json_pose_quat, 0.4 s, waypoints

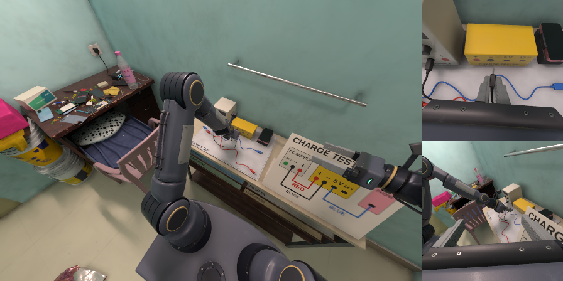R 405 -155 1074, 32 91 -27, 87 -40 -30, 110. L 591 175 789, 62 -10 -78, -17 -99 0, 10. Base. Camera 38 35 1436, 54 29 -79, 47 -88 0
{"right": {"position": [0.405, -0.155, 1.074], "rotation": [0.420, -0.716, -0.352, -0.433], "gripper": 0.110}, "left": {"position": [0.591, 0.175, 0.789], "rotation": [0.027, 0.939, -0.079, 0.334], "gripper": 0.010}, "base": [0.000, 0.000, 0.000]}

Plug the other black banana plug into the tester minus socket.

{"right": {"position": [0.405, -0.156, 1.074]}, "left": {"position": [0.608, 0.176, 0.775], "rotation": [0.013, 0.941, -0.043, 0.334], "gripper": 0.000}}
